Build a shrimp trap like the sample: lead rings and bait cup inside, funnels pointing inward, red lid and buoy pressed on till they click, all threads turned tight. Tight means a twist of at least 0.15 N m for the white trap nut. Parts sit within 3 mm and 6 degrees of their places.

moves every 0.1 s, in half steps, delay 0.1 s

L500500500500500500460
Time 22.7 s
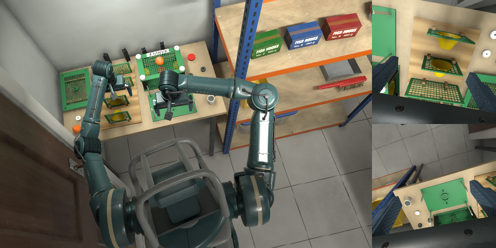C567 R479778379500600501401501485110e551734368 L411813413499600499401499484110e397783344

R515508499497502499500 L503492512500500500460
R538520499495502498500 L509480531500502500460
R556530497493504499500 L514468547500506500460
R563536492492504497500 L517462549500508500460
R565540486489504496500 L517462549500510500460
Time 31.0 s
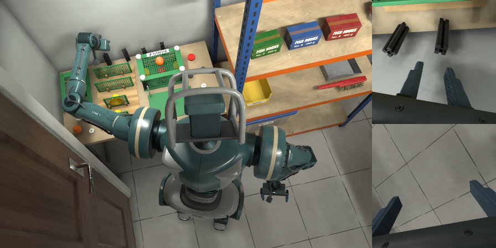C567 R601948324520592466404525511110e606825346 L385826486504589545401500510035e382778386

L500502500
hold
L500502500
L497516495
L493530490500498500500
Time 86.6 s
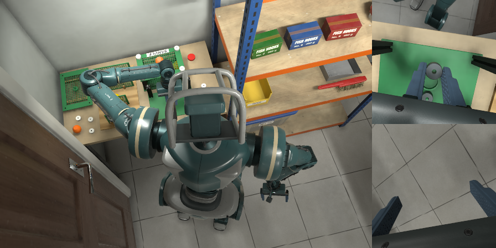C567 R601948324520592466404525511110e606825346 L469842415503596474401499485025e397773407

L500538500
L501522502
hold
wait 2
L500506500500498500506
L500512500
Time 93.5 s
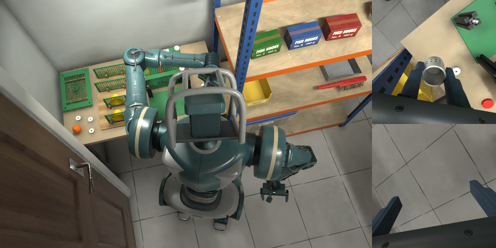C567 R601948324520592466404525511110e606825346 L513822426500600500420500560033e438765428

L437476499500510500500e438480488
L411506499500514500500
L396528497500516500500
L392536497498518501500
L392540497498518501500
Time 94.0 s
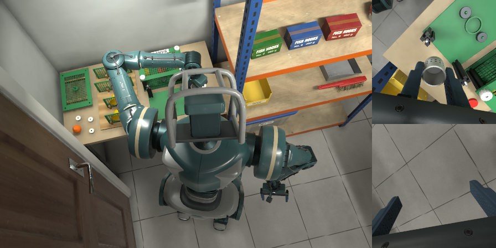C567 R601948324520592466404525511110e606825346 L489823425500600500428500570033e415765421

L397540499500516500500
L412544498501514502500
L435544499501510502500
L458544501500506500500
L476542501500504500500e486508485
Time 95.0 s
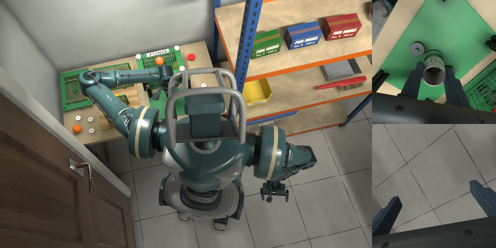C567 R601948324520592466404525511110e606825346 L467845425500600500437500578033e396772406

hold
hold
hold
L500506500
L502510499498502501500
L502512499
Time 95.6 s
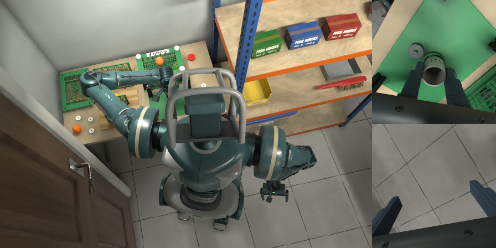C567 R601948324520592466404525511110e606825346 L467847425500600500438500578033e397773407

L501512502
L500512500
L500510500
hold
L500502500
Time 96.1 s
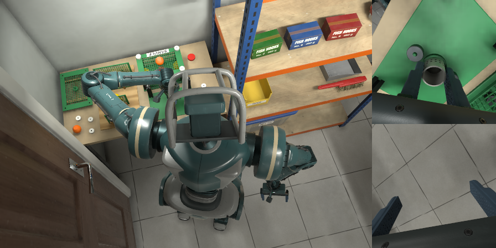C567 R601948324520592466404525511110e606825346 L467849425499600499438500578033e397774407

hold
hold
L500500500500500500511
hold
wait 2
L500496500
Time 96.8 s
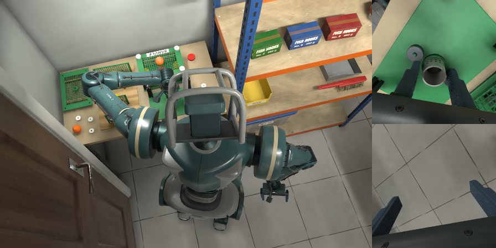C567 R601948324520592466404525511110e606825346 L467850425500600499438500578044e397774407

L500478500
L500454500
L499438498
L500430500
L502428504
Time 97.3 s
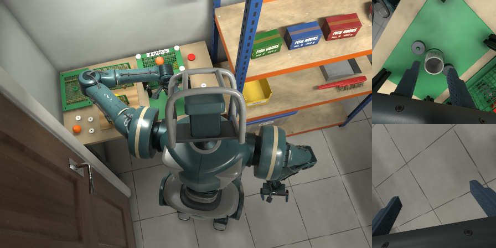C567 R601948324520592466404525511110e606825346 L467837425500600499438500578044e395770406

L503428510500500500511e499468503
L510436530e512468514
L521450557
L531472587
L539490608
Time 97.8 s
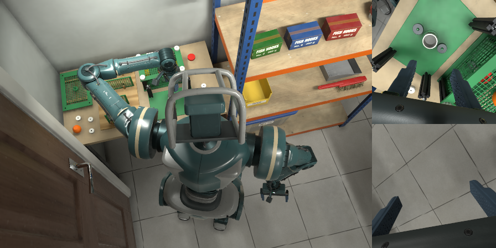C567 R601948324520592466404525511110e606825346 L471822437500600499438500578055e401763412

L542500618
L542502618e574498546
L542502618e581498543
L543502619e588500539
L542506613502500499500e595504534
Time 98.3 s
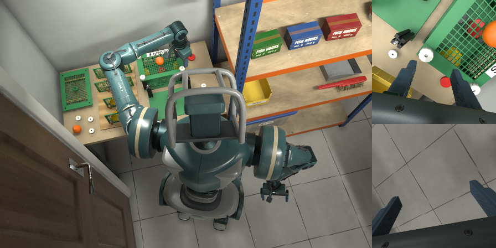C567 R601948324520592466404525511110e606825346 L482822468499600499438501578055e423763424

L539508608e603508528
L531522590e596514520
L523540569e585520510
L513554545e562526503
L507562523e540530500
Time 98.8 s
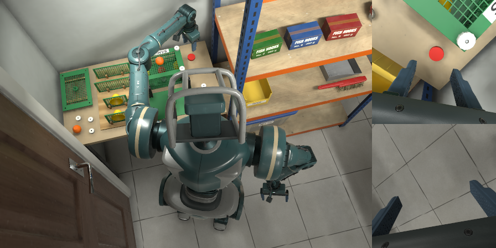C567 R601948324520592466404525511110e606825346 L490830489500600498438501578055e447767429

L502568508e518532496
L499568503
L499560503
L501550502
L500532500
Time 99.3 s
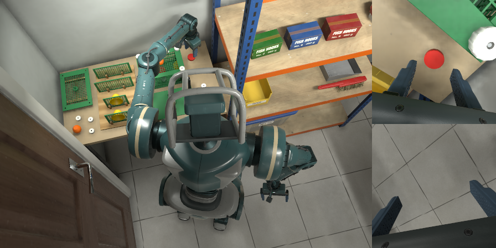C567 R601948324520592466404525511110e606825346 L490846490500600499438500578055e452776428

L500512500
L500502500
hold
hold
L498514501
L500530500
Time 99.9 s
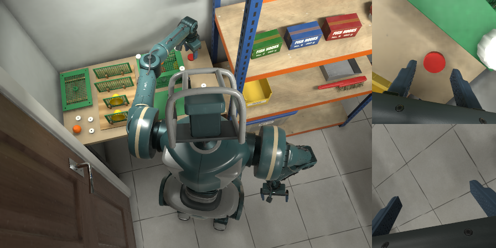C567 R601948324520592466404525511110e606825346 L490848490500600499438500578055e453777428

L500536500
L500532500
L500520500
L500508500502500499474
hold
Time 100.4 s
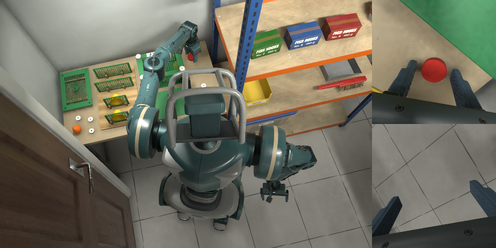C567 R601948324520592466404525511110e606825346 L490855490500600500438500578055e455781427

hold
hold
hold
hold
L500498500500500500490
L500482500
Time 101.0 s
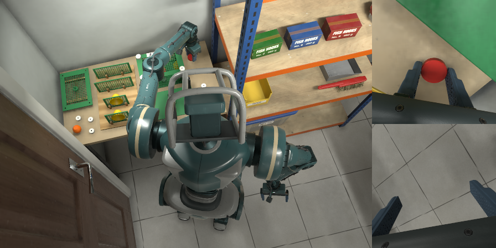C567 R601948324520592466404525511110e606825346 L490855490500600500438500578039e455781427

L500460500
L500442500
L500432500
L499428498e479460508
L498426496498500501500e483456506
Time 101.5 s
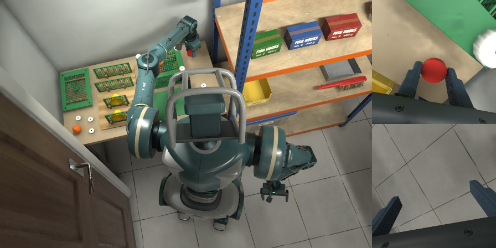C567 R601948324520592466404525511110e606825346 L490842490500600500438500578039e449773428

L497430488
L491436478498502501500
L483446452500506500500
L474460424500508500500
L465474401500510500500e392484475
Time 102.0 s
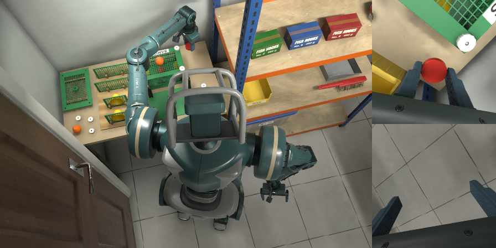C567 R601948324520592466404525511110e606825346 L487825483499600501440499580039e433765427

L460484391497514499500e397488468
L459490384497514499500e406492463
L459492384498514501500e416494461
L459492384498514501500e423494457
L459490384496512502500
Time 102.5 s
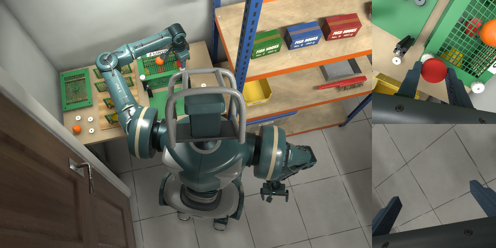C567 R601948324520592466404525511110e606825346 L477821453500600501450499587039e408762417

L461494388497512499500
L465502397497512499500
L472516420498510501500
L483528451498506501500
L491540473
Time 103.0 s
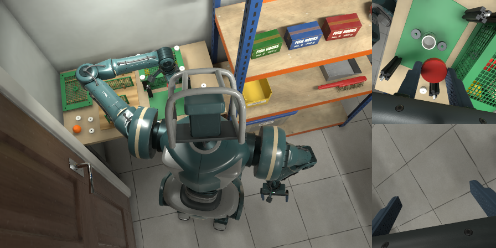C567 R601948324520592467404525511110e606825346 L468821427500600500459499591039e395764407

L496544487
L497544495
L500544500
L500546500500502500500e504510503
L500546500
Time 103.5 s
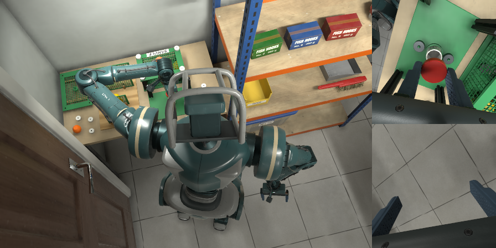C567 R601948324520592466404525511110e606825346 L467833425500600500460500591039e395768406

L501542502
L500538500
L500526500
hold
hold
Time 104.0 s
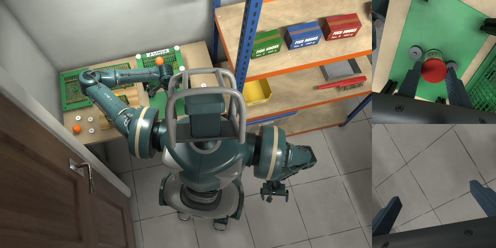C567 R601948324520592466404525511110e606825346 L467842425500600500460500592039e396771407

L500500500
hold
L500504500
L500512500
L500514500
L500514500
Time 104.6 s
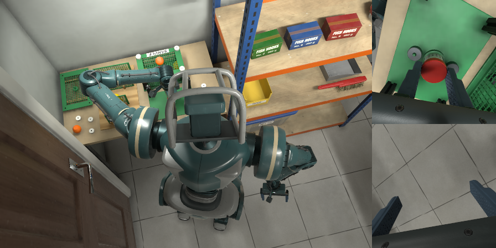C567 R601948324520592466404525511110e606825346 L467844425500600500460500592039e396772407

hold
L500504500
hold
hold
L500506500
L500512500
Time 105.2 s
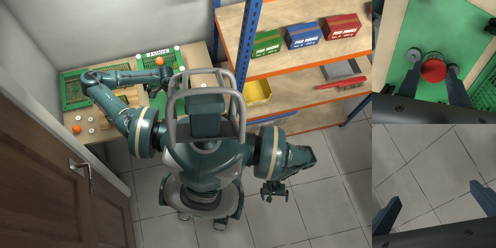C567 R601948324520592466404525511110e606825346 L467846425500600500460500592039e396772407

L500516500
L500522500
L500528500
L500530500
L500532500
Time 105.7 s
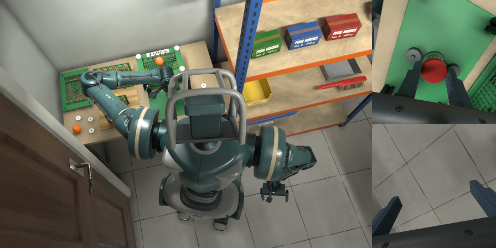C567 R601948324520592467404525511110e605825346 L467847425500600500460500592039e397773407

hold
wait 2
L497516499
L497508499
L499500498
L499494498
